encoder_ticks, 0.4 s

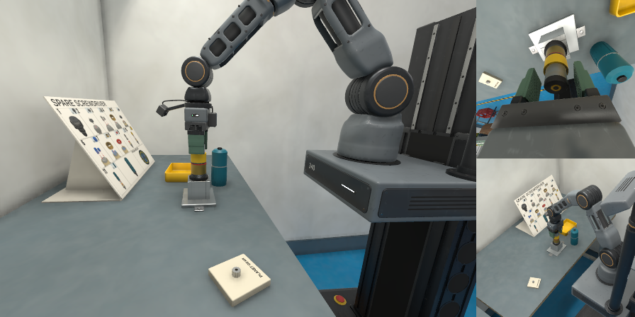R joints 8 31 105 0 44 -3, 504 -64 150, -1 0 -100, -9 -100 0, 58. Torso joints 504. Base. Camera 469 523 259, -12 -97 -23, -99 12 4
2141,2402,3247,2046,2548,2015,58,504,0,0,2048

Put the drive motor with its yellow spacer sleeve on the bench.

2142,2403,3245,2046,2549,2014,12,504,0,0,2048
